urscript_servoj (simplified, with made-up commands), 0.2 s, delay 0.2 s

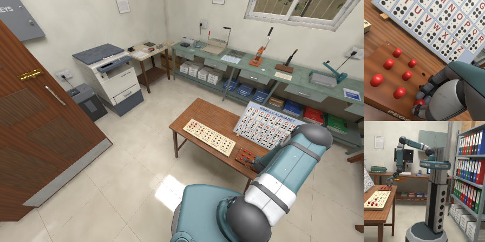R joints 36 66 116 -39 0, 447 -262 42, 0 0 -100, 81 -59 0, 9, tips 15 34 124, 21 58 126, 4 58 125. Torso joints 795. Base. Camera 15 189 962, 62 14 -78, 22 -98 0
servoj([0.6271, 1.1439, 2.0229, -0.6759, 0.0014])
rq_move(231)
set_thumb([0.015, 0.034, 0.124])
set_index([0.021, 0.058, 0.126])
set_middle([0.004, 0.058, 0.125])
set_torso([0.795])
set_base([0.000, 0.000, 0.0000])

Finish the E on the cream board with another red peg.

servoj([0.6265, 1.0830, 2.0634, -0.6549, 0.0020])
rq_move(255)
set_thumb([0.016, 0.046, 0.120])
set_index([0.020, 0.050, 0.123])
set_middle([0.004, 0.055, 0.123])
set_base([0.000, 0.000, -0.0005])
